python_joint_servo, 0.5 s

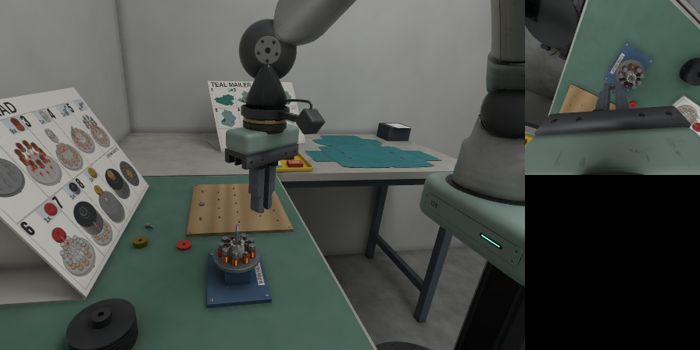R joints -27 32 -25 109 19 44 44, 524 58 928, 0 0 -100, 80 60 0, 9. Torso joints 530. Base. Camera 588 476 1133, -14 -93 -35, -99 14 4
arm.servo_j([-0.465, 0.550, -0.438, 1.897, 0.327, 0.767, 0.775])
arm.gripper.move(0.009)
torso.move(0.530)
base.move(0.000, 0.000, 0.000)

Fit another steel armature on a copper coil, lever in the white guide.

arm.servo_j([-0.506, 0.673, -0.413, 1.798, 0.385, 0.748, 0.913])
arm.gripper.move(0.006)
